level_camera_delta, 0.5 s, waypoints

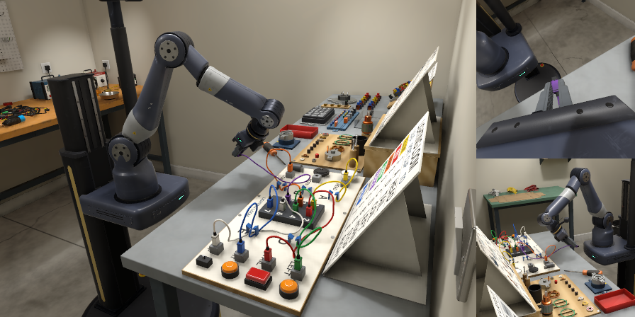R -25 425 1124, -48 71 52, 72 -3 70, 14. Base. Camera 511, -2 37 93, 100 6 0

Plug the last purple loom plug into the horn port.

R539361481471493463486 B500500500
